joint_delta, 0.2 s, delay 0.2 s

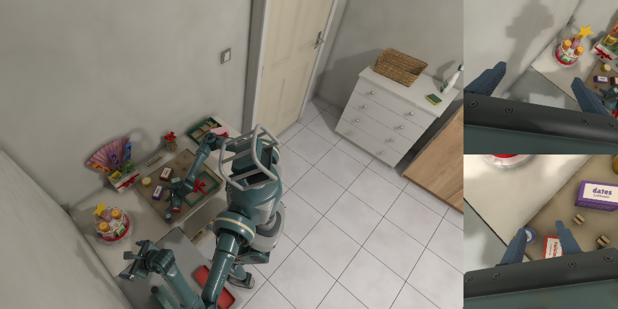R joints 76 9 -93 99 -138 71 68, 467 104 93, 51 30 -81, 50 -87 0, 49. L joints -14 80 72 116 -92 101 18, 354 481 434, 74 4 -67, 5 -100 0, 110. Torso joints 385. Base. Camera -77 654 1494, 19 -57 -80, -94 -34 2

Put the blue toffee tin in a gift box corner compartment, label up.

R502432493460496515527500 L501502500498501500500500 T499 B500500500
